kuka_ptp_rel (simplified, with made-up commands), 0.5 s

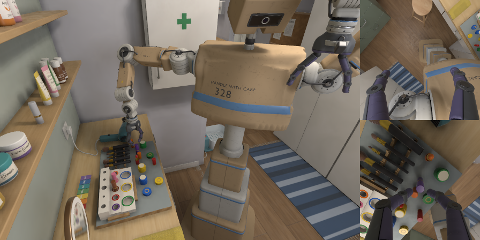R joints 63 98 -115 114 -39 -15 -64, 123 -525 901, 0 0 -100, -95 31 0, 29, tips 0 -23 146, 0 22 147. L joints -2 147 71 125 -74 77 -91, 169 226 1387, 0 0 -100, 0 -100 0, 126, tips 0 75 146, 0 -74 147. Torso joints 651. Base. Camera 844 52 1620, -78 -32 -54, -38 93 -1

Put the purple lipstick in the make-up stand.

R: PTP_REL {A1 -2.31, A2 -3.64, A3 -2.79, A4 -3.27, A5 5.46, A6 -0.07, A7 -0.26}
R: GRIP(29.8)
L: PTP_REL {A1 0.02, A2 -0.08, A3 -0.04, A4 0.05, A5 -0.03, A6 -0.01, A7 -0.06}
